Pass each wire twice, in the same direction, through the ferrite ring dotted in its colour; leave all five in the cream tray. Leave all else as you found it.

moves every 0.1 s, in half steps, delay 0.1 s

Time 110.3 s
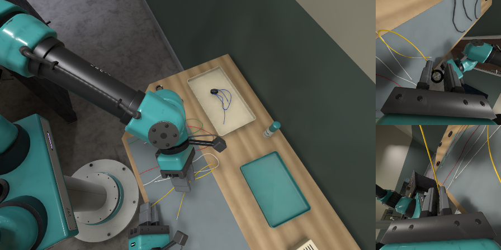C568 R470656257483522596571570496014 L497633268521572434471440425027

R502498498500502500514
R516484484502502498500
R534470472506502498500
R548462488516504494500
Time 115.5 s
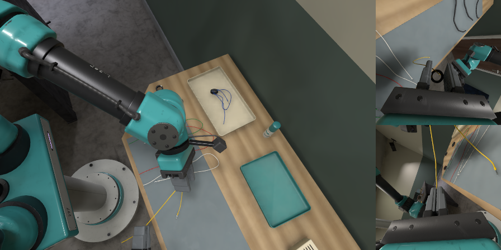C568 R467651243493508599560580498000 L497633268521573434471440425027

R466522462490502512500
R466520462488504510500
R466520462488504510500
R466522462490502512500
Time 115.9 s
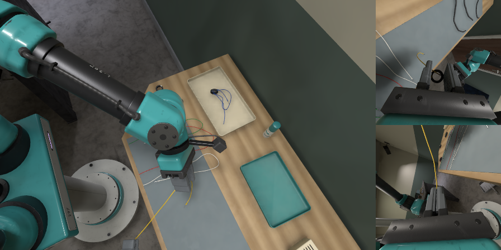C568 R459656234495515599552585490000 L497633268521573434471440425027

R474518468492502512500 L500500500498500498500
R510494502496500510500 L500498502488498496500
R548470540500498508500 L500498502478494492500
R566458556504496508500 L500500504474494490500
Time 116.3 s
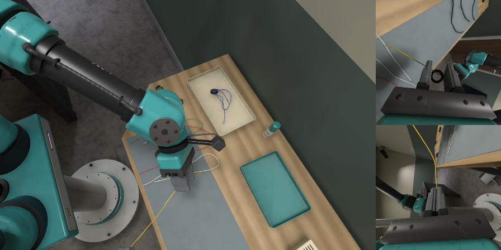C568 R458657232494519598545588486000 L497633268523568431471437428027

R570456558506496508500 L498498502474494490500
R570456558504498508500 L498498504472494490500
R570456558504498508500 L498498504472494490500
R570456558506498508500 L500498504472494490500
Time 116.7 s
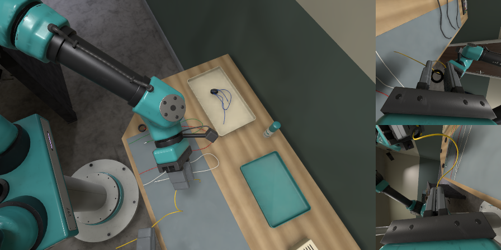C568 R474647244491516598540591489000 L497633268532551420469426441027

R568458556506498508500 L498498502472496490500
R568458556506500508500 L498498504474496490500
R568458556504500506500 L500498506474494490500
R568458556502500504500 L498498504472494490500
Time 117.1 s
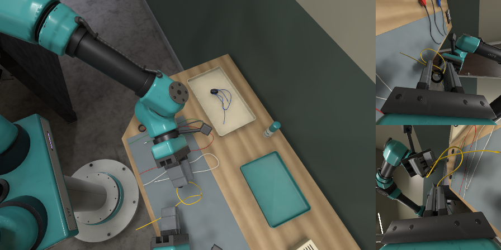C568 R489638257488511599534594493000 L496632269538532413465418455027

R568460554502500504500 L498498506474496490500
R566462552 L500498504484498494500
R564462550
R564462550498502498500
